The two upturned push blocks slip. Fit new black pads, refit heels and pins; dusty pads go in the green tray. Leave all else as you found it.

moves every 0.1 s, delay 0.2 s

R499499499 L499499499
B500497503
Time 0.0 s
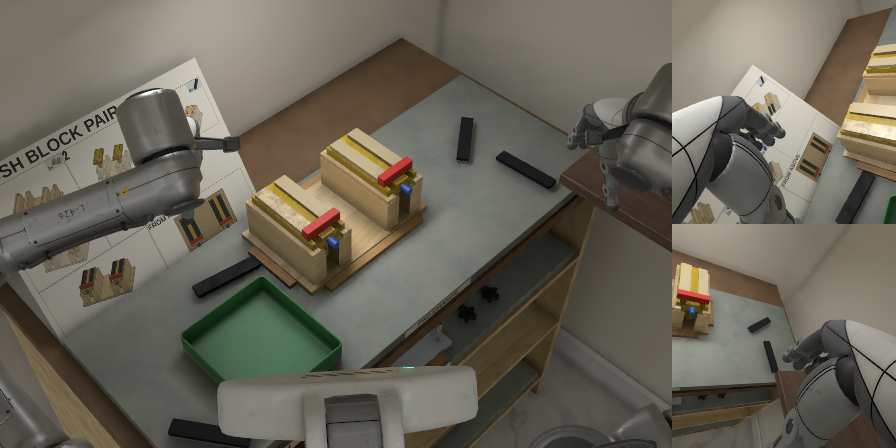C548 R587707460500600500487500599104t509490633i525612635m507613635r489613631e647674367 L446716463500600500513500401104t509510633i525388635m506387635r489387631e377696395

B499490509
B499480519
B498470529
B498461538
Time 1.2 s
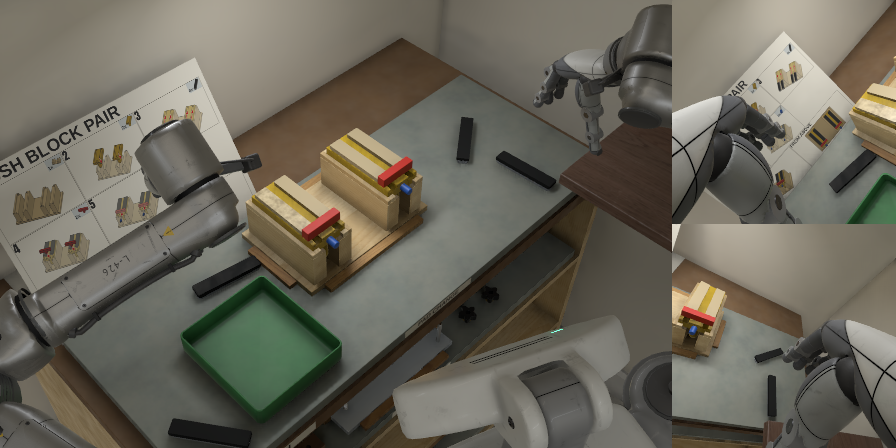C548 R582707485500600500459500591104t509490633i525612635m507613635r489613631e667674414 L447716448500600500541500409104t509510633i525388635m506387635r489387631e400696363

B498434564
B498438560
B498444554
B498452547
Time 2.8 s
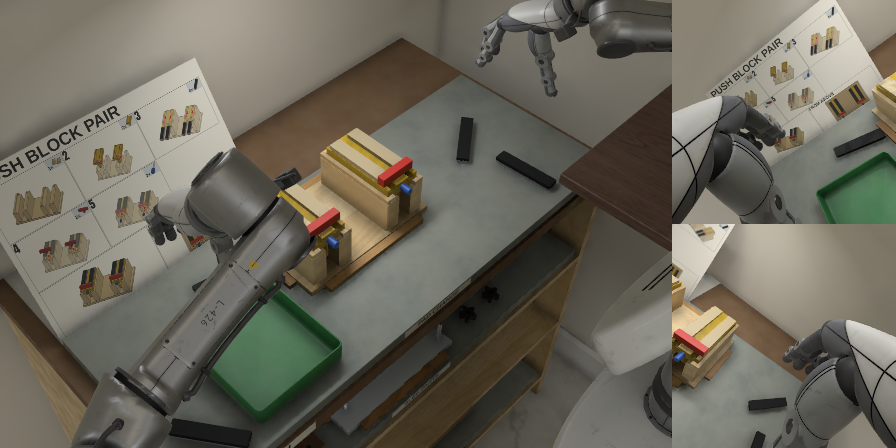C548 R568707514500600499429500570104t509490633i525612635m507613635r489613631e672674477 L455716431500600500571500429104t509510633i525388635m507387635r489387631e441696334

hold
Li498500500m499514500r500505501
Li495500500m498542489r499529498
Li493500500m499560463r499563474
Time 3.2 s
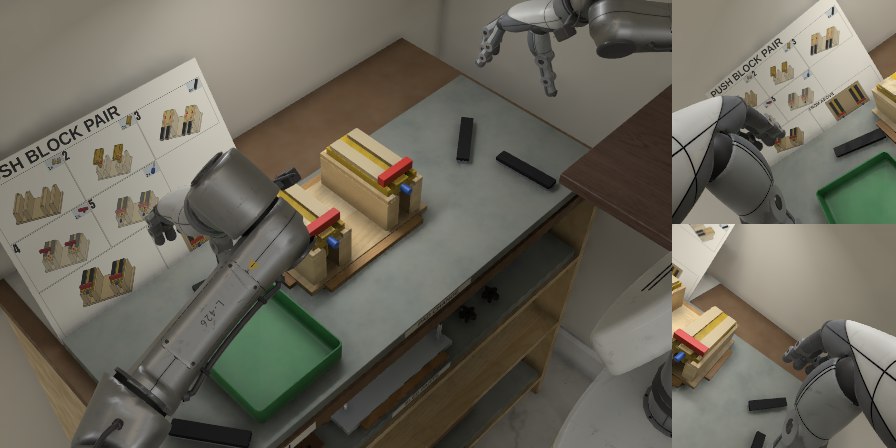C548 R568707514500600499429500571104t509490633i525612635m507613635r489613631e672674477 L455716431500600500571500429104t509510633i525388635m506388635r489387631e441696334

Li494500500m501547448r501561447
Lm502521459r505533448
Lm501504481r502508471
Lm501501495r500502492
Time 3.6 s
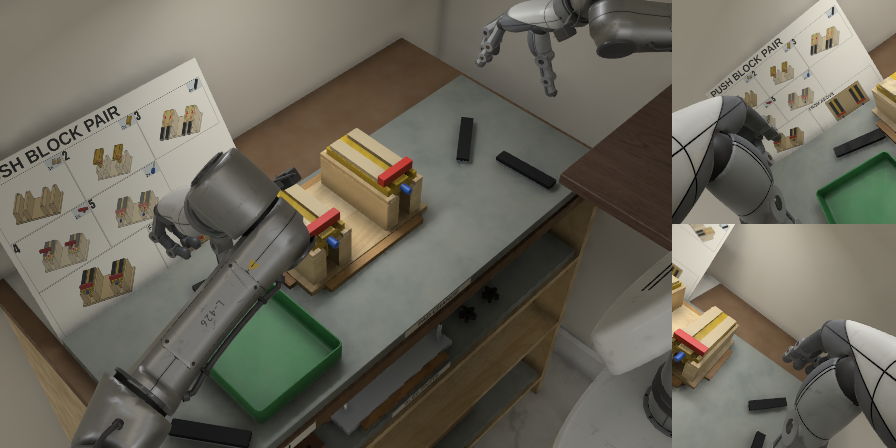C548 R568707514500600499429500571104t509490633i525612635m507613635r489613631e672674477 L455716431500600500571500429074t509510633i517388635m506452591r490455592e441696334

Lr500500494
Lm500500499
Ri499500500m500498500
Ri497500500m499479498r500489501
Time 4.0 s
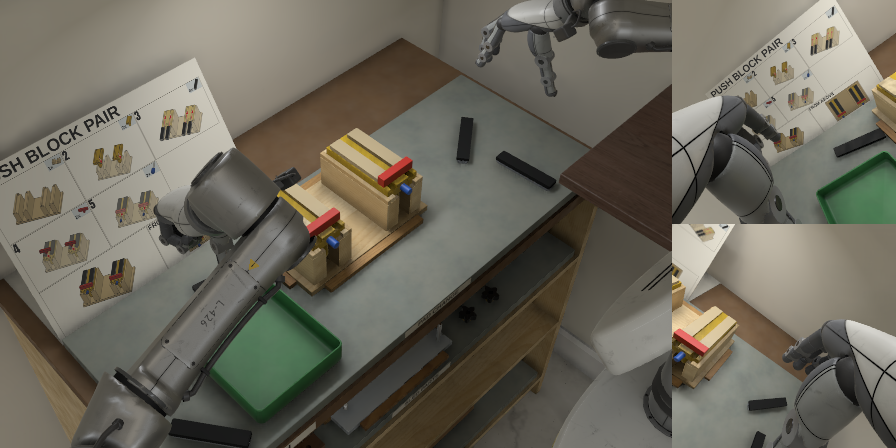C548 R568707514500600499429500571104t509490633i525612635m507613635r489613631e672674477 L455716431500600500571500429073t509510633i517388634m507453581r490457573e441696334

Ri494500500m498453484r499455493
Ri493500500m500442458r499437468
Rm501459454r500447443
Rm502483468r501476450
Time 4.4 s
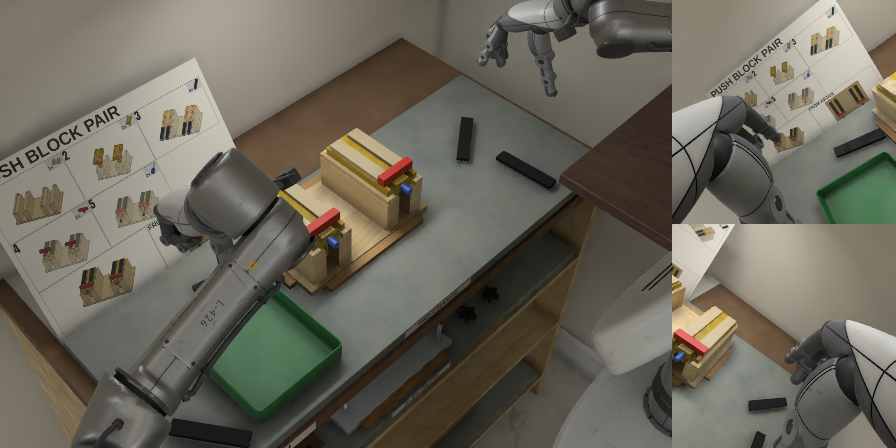C548 R568707514500600499429500571088t509490633i520612635m505576626r488581629e672674477 L455716431500600500571500429074t509510633i517388634m507453580r489456571e441696334

Rr501495477
Rm500499493r501500493
Rm500500495r500501497
Rt500503501i499499501 Lt500497501i499506501
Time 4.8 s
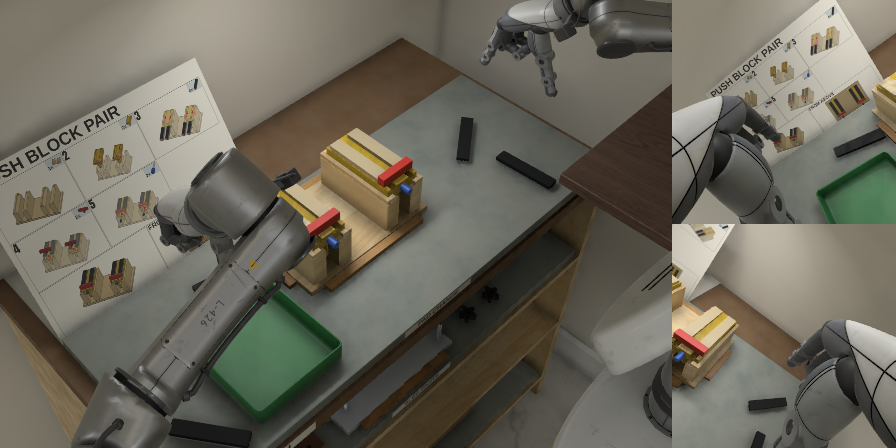C548 R568707514500600499429500571073t509490633i517611635m507547585r489543575e672674477 L455716431500600500571500429074t509510633i517388634m507453580r489456571e441696334

R498501497501497500500t501507501i499495501 L503500501500503501500t501493501i499509501
R494503496502494500500t502510501i500492501 L506502503500506502500t502490501i500511501
R490506494503489500500t502510500i500490500 L511504507500511503500t502490500i500510500
R486508492504485500500t501509500i500490500 L515506511500515504500t501491500i500510500
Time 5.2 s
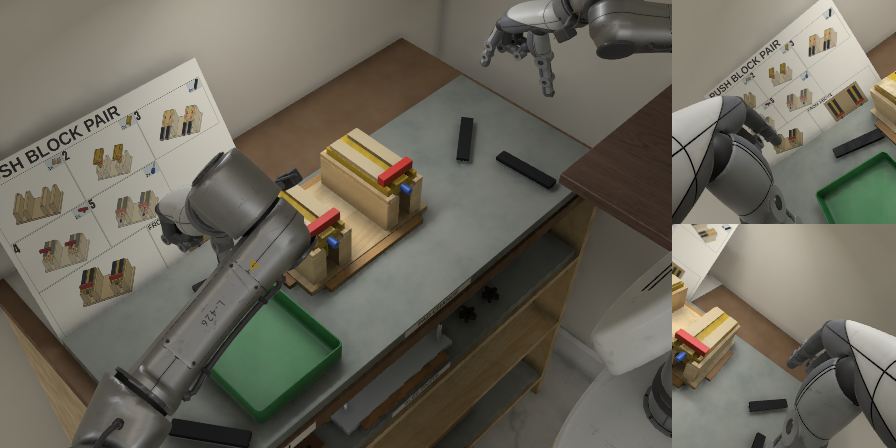C548 R567707514500600500428500570069t509493634i516608635m507547581r489544572e672674477 L455716431500600500570500429067t509507634i516394635m507453580r489456571e441696335

R484510490505482500500t502509500i500490500 L517507513500518504500t502491500i500511500
R483511490505481500500t502510500i500490500 L518507513501518504500t502490500i500511500
R483511491505481501500t502510500i500490500 L518508513501519504500t501491500i500511500
R483510491504482501500t502509500i500490500 L518508513501519505500t502491500i500511500
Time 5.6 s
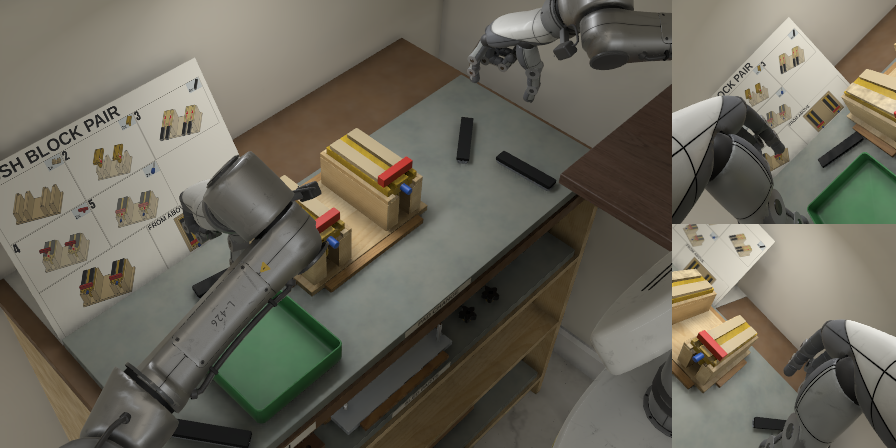C548 R562711512500600505416497554050t511506634i516595636m507547581r489544572e670675479 L460718436494600500555503416048t511494634i516407635m507453580r489456571e441698337

R483510491504482500500t502509500i500490500 L518507512500519505500t501491500i500511500
R483511490505481500500t501508500i500489500 L519507512500519504500t501491500i500511500
R484511491505481501500t501507500i500489500 L518507513500518504500t501493500
R484510490505482501500t501508500i500493500 L518508513501518504500t501492500i500505500
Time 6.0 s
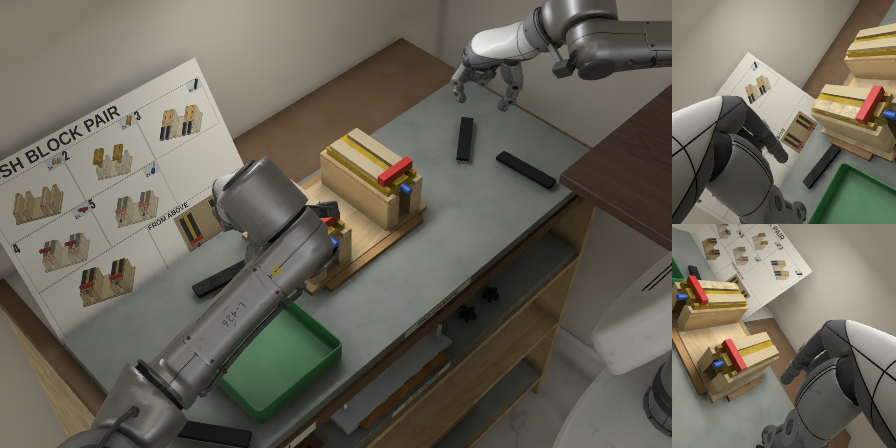C548 R554716508497599512404494527029t513519634i516581636m507547581r489544572e667677481 L468722443487599503527506404027t513481634i516423636m507453580r489456571e442701341

R483510491505482500500t502509500i500493499 L518507513501519504500t501491500i500504500
R483510491505482500500t500502499i500494498 L518507512501519504500t500497499i500505499
R483511491504481500500t501515496i503480494m500500497r500500498 L517507512500518504500t501484496i503519495m500500498r500500498
R484511490504481500500t500501500i500499500m500500499r501500500 L517507512500518504500t500499500i500501500m500500501r500500501
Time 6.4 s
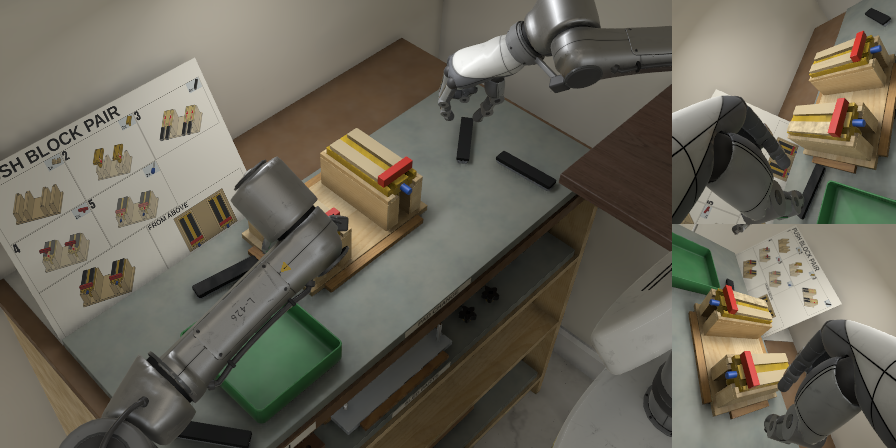C548 R547721505493598518400493500014t515529634i517570635m507547581r489544572e663678484 L475725449482598507500507400014t515472634i516430636m507453580r489456571e443704345

R484511491505481501500t500501501m500500501e483503509 L518507513501519505500t500499501i499495501m500500501r500500501
R483510491505482501500t499499501i499503502m500500501r500500501 L518507513501519505500
R484510491505482500500t501518494i502483494m500500498r500500498 L518507512501518504500
R483510490505482500500t500501500i500501500m499500500r500499500 L517507512500518504500
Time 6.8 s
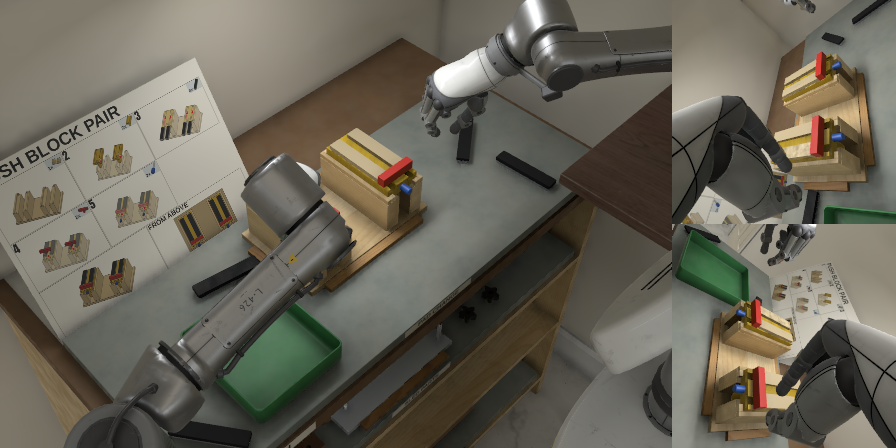C548 R540726503487597522404493473009t516532634i517566635m507547580r490544571e658680488 L482729455477597512473506404009t516468634i517433635m507453580r489456571e444706350

R483511491505481500500i499509502m500500501 L517507513500519504500
R484511491504481500500t498491503r500500501 L518507513500519504500
R484510491504482500500 L517507512501518504500
R485509492505483500500 L516507511501517504500
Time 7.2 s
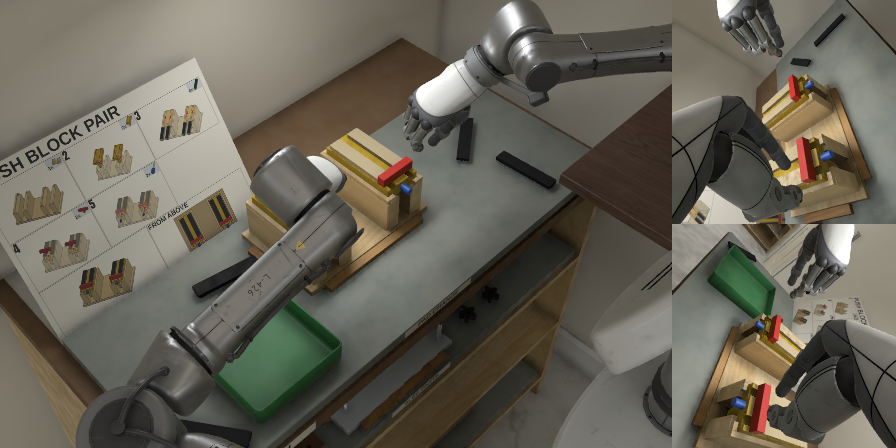C548 R533730499481595524414496448006t516535633i517566635m506547580r490543571e650683492 L490732461476595518449503414010t516468634i517432635m507453581r489456571e446707356

R488507493504487500500 L513505508501513503500e505498512
R492505495502491500500 L509503505500509502500e504497509
R496502496501495500500 L504500501500505501500
hold
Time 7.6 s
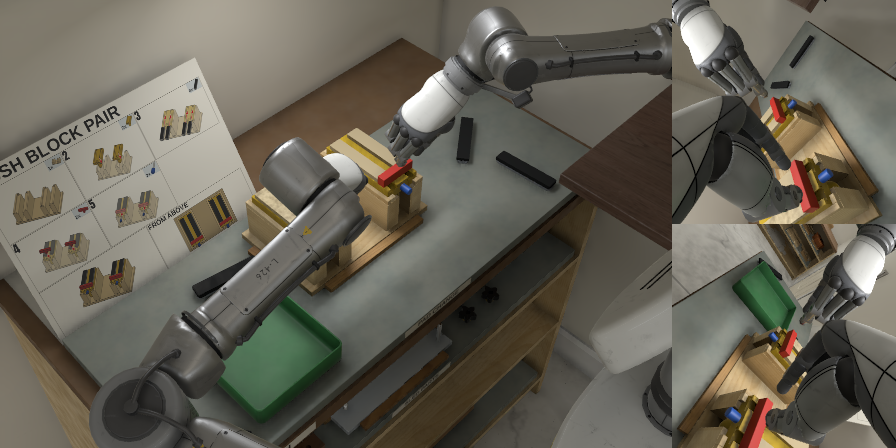C548 R527734497476594525427500431009t516532634i517568635m507547580r489543571e643686495 L495735466475594524432501427010t516468634i517432635m507453581r489456571e449707362

L500499498
hold
hold
hold
R500498498
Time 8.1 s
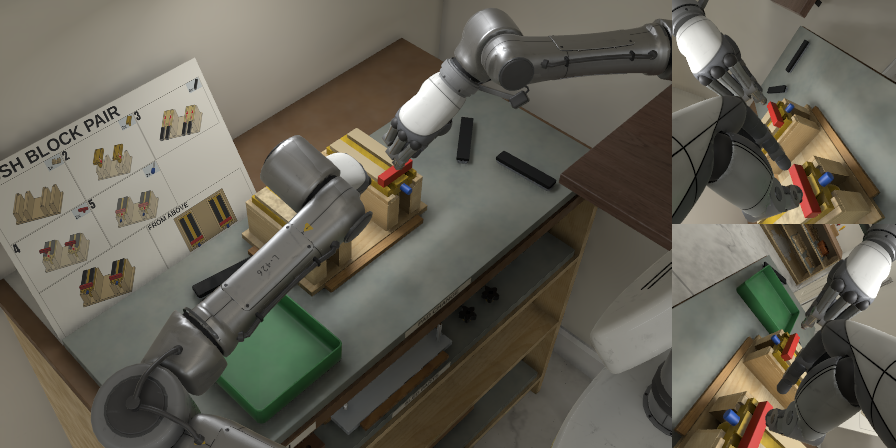C548 R526735497475594525430500429010t516532634i517568635m507547580r489543571e641687496 L496735466475594525429500429010t516468634i517432635m507453581r489456571e449706362

L500499498
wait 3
R502506498 L502506499
R503514499 L503514499
R505526500500501500500 L505526500500501500500
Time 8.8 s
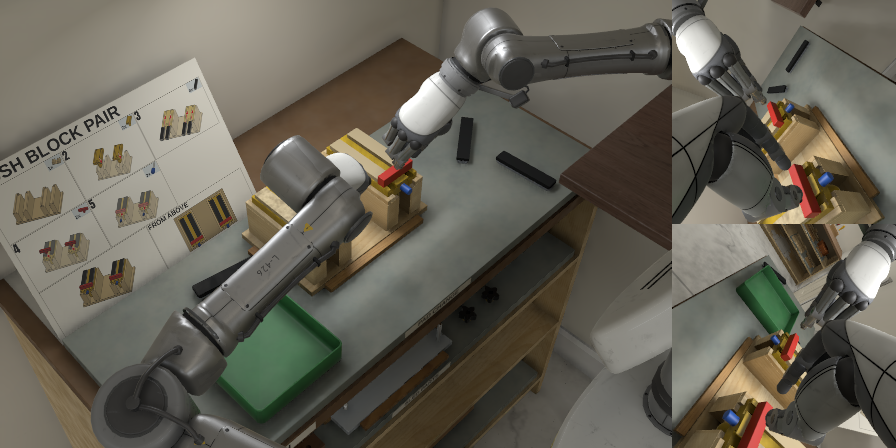C548 R526735497475594525430500429010t516532634i517568635m507547580r489543571e641687495 L496735466475594525430500429010t516468634i517432635m507453581r489456571e449706362

R506534500 L505534502500502500500
R505534500500501500500e503511501 L504534503
R503528501501501501500e500508501 L502528503
R500520502 L499520501
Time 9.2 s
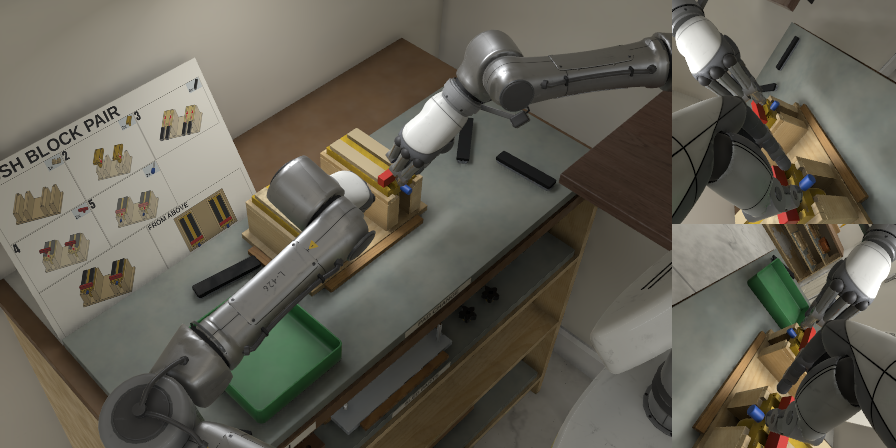C548 R528746497476594525429500430010t516532634i517569635m507547580r489543571e643691496 L498746467476594525428500430010t516468634i517432635m507453581r489456571e450713363

R499514501 L497514501
R498506500500500500500
hold
hold
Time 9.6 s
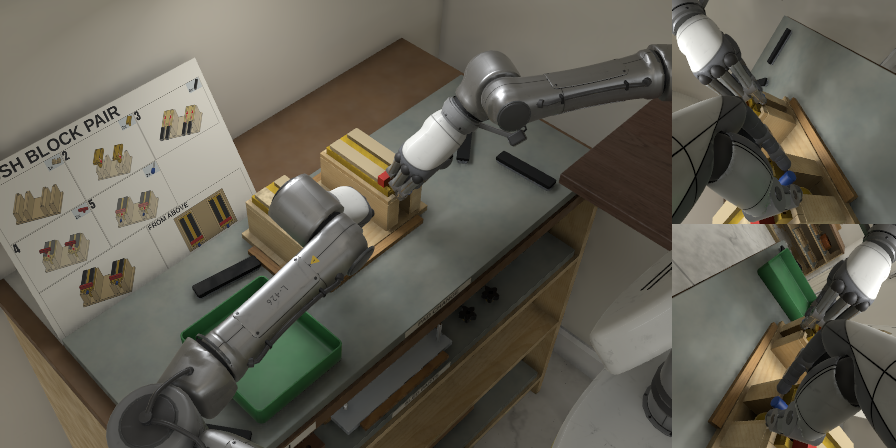C548 R528754498475593525428500430010t516532634i517569635m507547580r489543571e643693496 L498754469476594525428500430009t516467634i517432635m507453581r489456571e450719363

hold
R500499499t501504500i500497500 Lt500498500i500502500
Rt501505500i500496500 Lt500496500i500504500
Rt501505500i500495500
Rt501504500i501495500 Lt501496500i501504500
Rt500502499i500498499 Lt500499500
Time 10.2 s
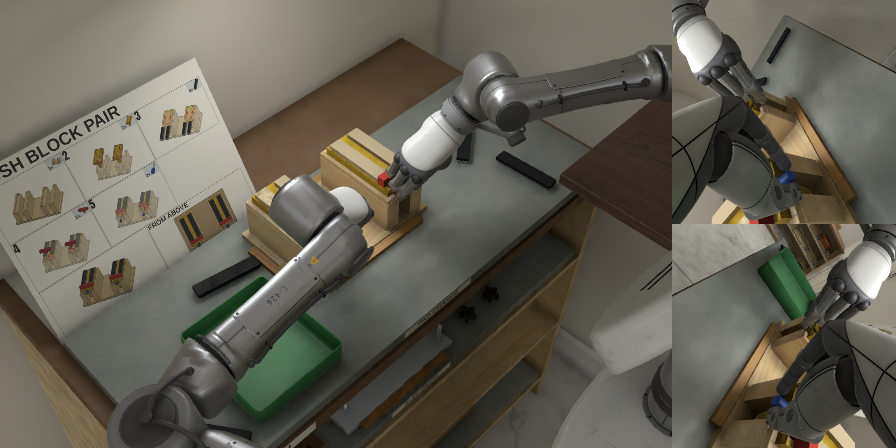C548 R528754498475593525428500430007t516534634i517567635m507547580r489543571e643694496 L498754469476594525428500430007t516466634i517433635m507453581r489456571e450719363

Rt501506498i501495498m500500498r500500498 Lt500497499i500504499m500500499r500500499
Rt501510496i501491496m500500496r500500497 Lt501493497i501508497m500500497r500500497
Rt501510497r500500497 Lt501490497i502510497m500500496
R501499497t501510497m500500497r500500497 L501500497t501490497r500500497
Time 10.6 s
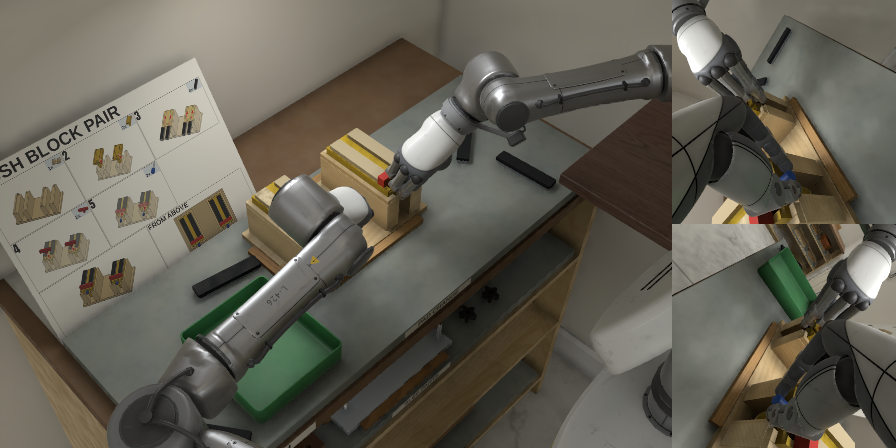C548 R528754498475593525428500430002t516537634i517563635m507547580r489544571e643694496 L498754469476594525428500430002t516463634i517436635m507453580r489456571e450719363

R503499495t500510497i501491497m500500497r500500497 L503499495t500490497i501509497m500500497r500500497
R505498493t500510497m500500497r500500497 L506499493t501490497m500500497r500500497
R507498492t500510497m500500497r500500497 L507499492t501491497m500500497r500500497
R507499492t500510497m500500497r500501497 L506500492t501490497m500500497r500499497
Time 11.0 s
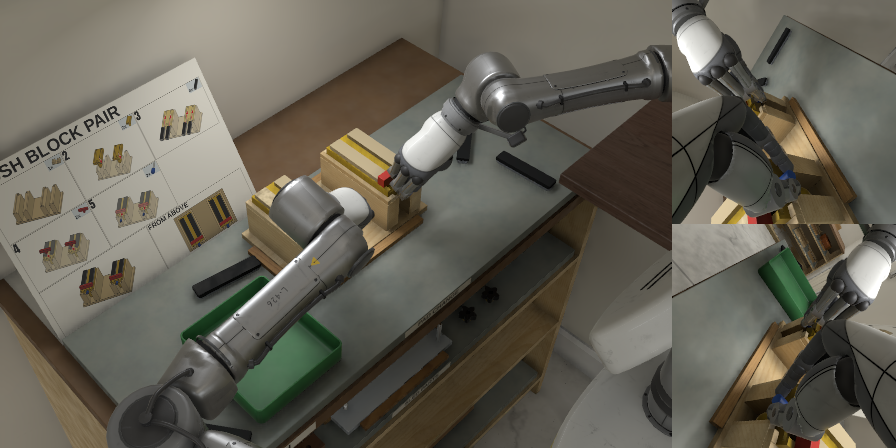C548 R528755498475594525428500430001t517538634i517563634m507547576r489544567e643694496 L498755468476594525428500430000t517461633i518437635m507453576r489456567e450719363

R506499493 L505499492
R504499494t500510497m500500497r500501498 L504499494t501490497m500500497r500499497
Rt500510497m500500497r500501498
Rt500510497m500500497 Lt501490497m500500497r500499498
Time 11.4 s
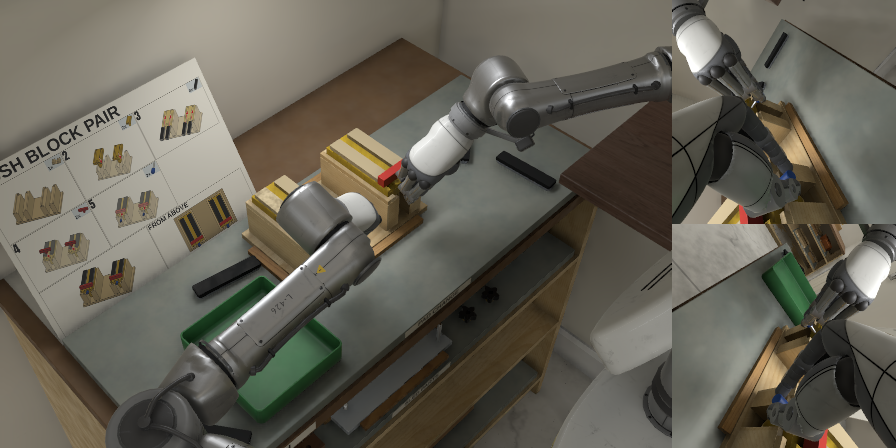C548 R531754496475593525428500430001t517538634i517563635m507548572r489544563e646693495 L500755466476594525428500430000t517461634i517437635m507452573r489456564e450720362

Rt500510497m500501498r499501499
Rt500510497m500501498r499501499 Lt501490497m500499497r499499499
Rt500505499i501496499m500500499 Lt501495499i501505499m500500499
R500498498t500499500i500499500m500499501r501499500 Lt500501500i500501500m500500501r500501500
Ri500501500r501499501 L500498499i500499500r501501501
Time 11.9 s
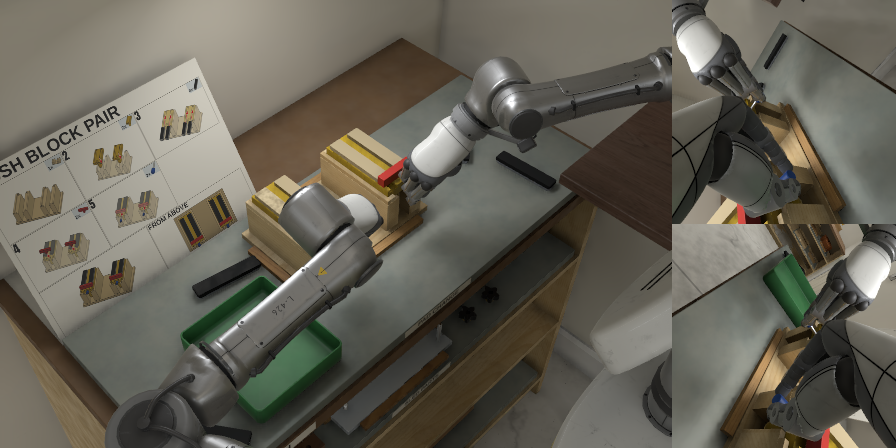C548 R532754495475593525428500430001t517538634i517563635m507548568r489546561e647693495 L501755465476594525428500430000t517461634i517437635m507452569r489454561e450720362

R500498498
R500498499500500499500t500500499i500501500 L500497499t500500499i500499500m500500501
R499497499498500498500t500499500i500501500 L500497498499500499500t500501500i500499500
R498495500496501496500t499495500i499505500m500500501 L499496499497499496500t499505500i499495500
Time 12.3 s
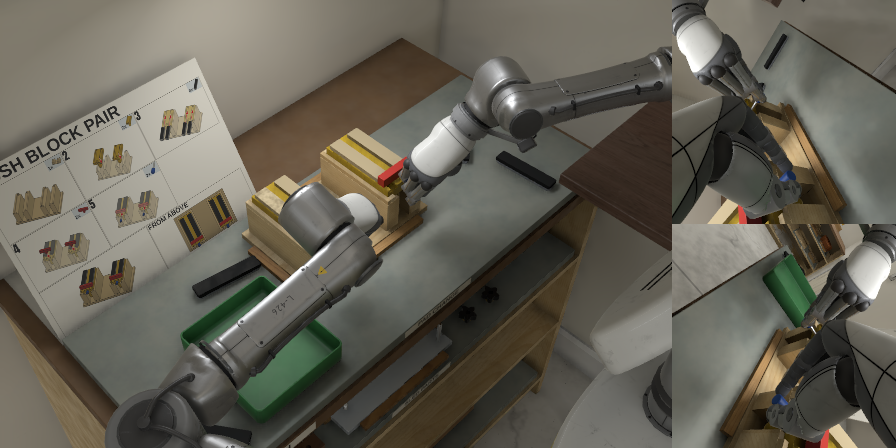C548 R532754495475594525428500430003t516537634i517564635m507548569r489545561e647693495 L501754465476594525428500430003t516463634i517436635m507452570r489455561e450720362

R498494501494502494500t498491500i499510500m500501504r500499505 L497495501494499494500t498509501i499491500m500502504r500501505
R496493503492502492500t498488500i499513500m500499504r500499506 L496493503492498492500t498512500i499488500m500502505r500501506
R494492505490502491500t498488500i500513500m500500503r500498507 L495491505490498490500t498512500i500488500m500500503r500501506
R493492506490502490500t498488500i500512500m500498505r500499505 L493491506490498490500t498512500i500488500m500500502r500501505
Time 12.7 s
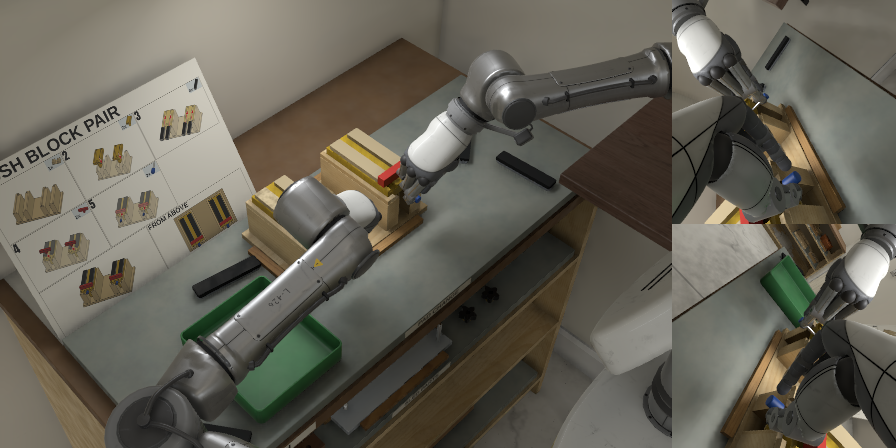C548 R531753495479595522428500431008t516534634i517567635m507548570r489545561e644692496 L501753465479595522429500430007t516466634i517433635m507452570r490455562e450718363

R492491507490502491500t498488500i500511500m499500506 L492492507491498490500t498511500i500489500m499499505
R492492506492502492500t498488500i500511500m499500506r500500502 L492492507492498492500t498511500i500489500
R493494505493502493500t498489500i500511500 L493494506494498493500t498511500i500489500r500500501
R494496504496501495500t498489500i500511500 L495496505496499496500t498511500i500489500m500500502
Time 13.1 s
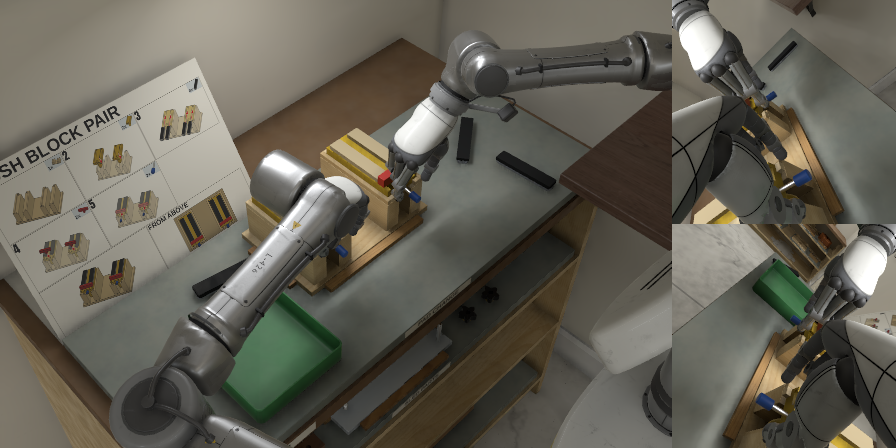C548 R529750497493600507425500433033t513517634i516586635m507546577r490543570e635693498 L499750468493600507431500428032t513483634i516415635m507454576r490457570e452714367

R495497504t499492500i500508500 L496497503t499509500i500491500
R495499504t499495500 L495498504
R493499507500500500500e488501501 L492499507
R490499508e485500501 L490499508
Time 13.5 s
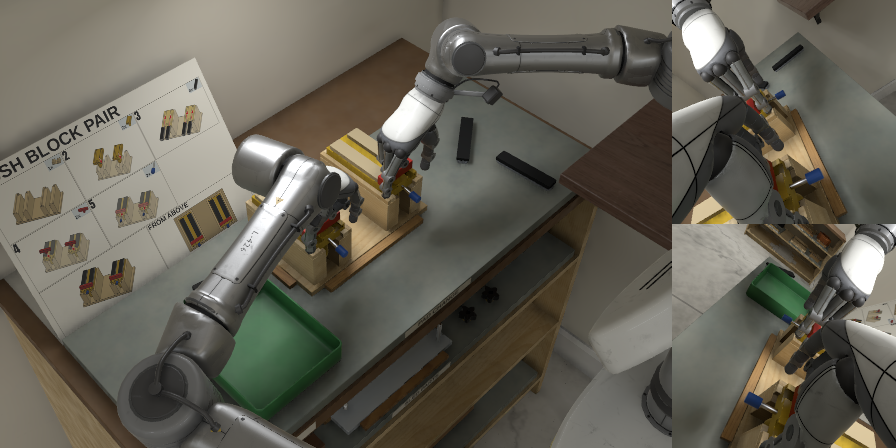C548 R527749500500600500425500434054t511503634i516599635m506547580r490543571e629694499 L496749470500600500432500427053t511496634i516402636m506453580r490457571e454713370

R490499508 L491500508
R493499505 L494500505
hold
R500498499 L499498499
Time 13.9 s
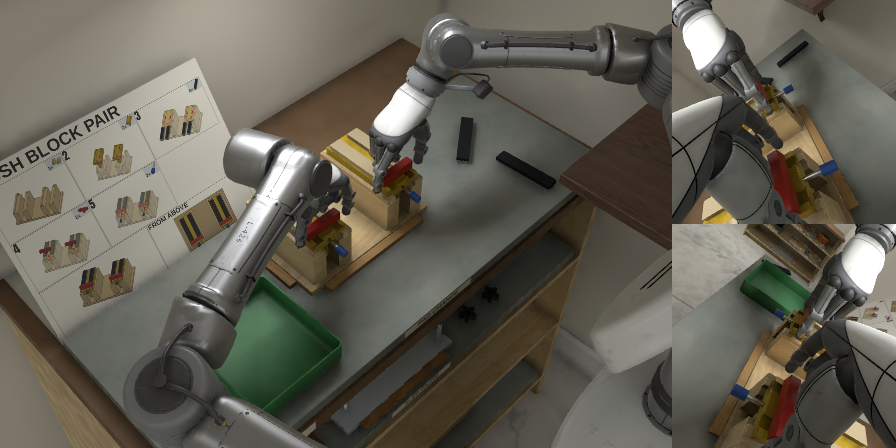C548 R524749503500600500425500434056t511501634i516601635m506547580r490543571e624693499 L493749473500600500432500427056t511498634i516400636m506453581r490457571e455713373

L500498498
hold
Rt501503500i500495500 Lt500498500i500503500
Rt501507500i500491500 Lt501494500i500507500
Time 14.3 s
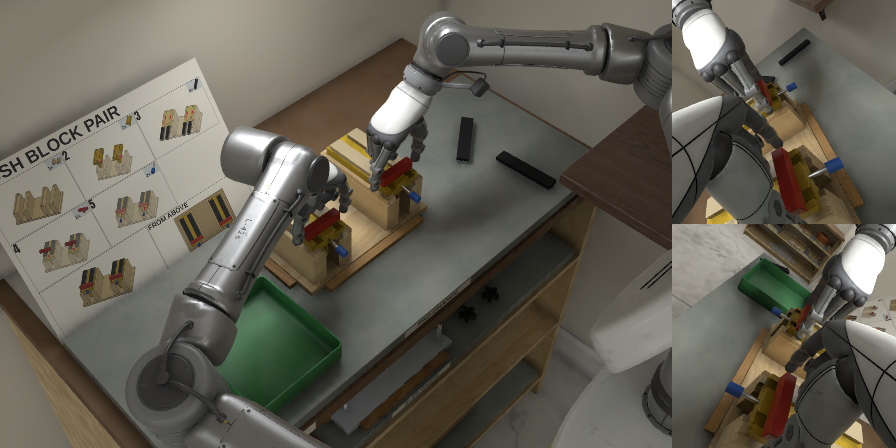C548 R523749504500600500425500434056t511501634i516601635m506547580r490543571e623694499 L492749475499600500432500427056t511498634i516400636m506453581r490457571e455712373

Rt502509500i500489500 Lt502491500i500509500
Rt502510500i500494500 Lt501494500i500504500
Rt500499500i500499500 Lt500496500i500505500m500500499
Rt500505500i501492500m500500499 Lt500490500i501511500m500500497r500499497
